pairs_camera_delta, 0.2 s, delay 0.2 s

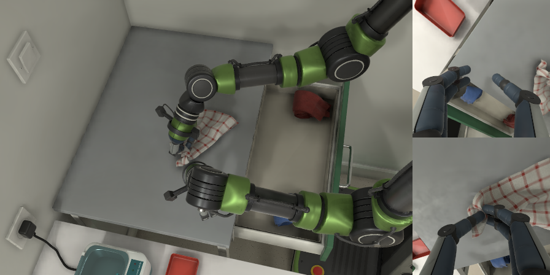R -68 28 1246, -7 48 87, 53 -72 44, 0, tips 0 -2 142, 12 11 144, -12 11 145. L -8 160 1126, 7 51 85, -36 -79 50, 38, tips 0 28 145, 12 -27 147, -12 -27 147. Base. Camera 1277, -7 -51 -85

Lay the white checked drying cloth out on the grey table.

R: position x=-24 y=+17 z=+40 rotation rx=-1.4 ry=+3.7 rz=-2.1 thumb thumb_x=+0 thumb_y=+14 thumb_z=-9 index index_x=+0 index_y=-12 index_z=-5 middle middle_x=+0 middle_y=-15 middle_z=-6 | L: position x=+0 y=+0 z=+0 thumb thumb_x=+0 thumb_y=+0 thumb_z=+1 index index_x=+0 index_y=+0 index_z=+0 middle middle_x=+0 middle_y=+0 middle_z=+0 | base forward=+0 left=+0 turn_left=+0.0
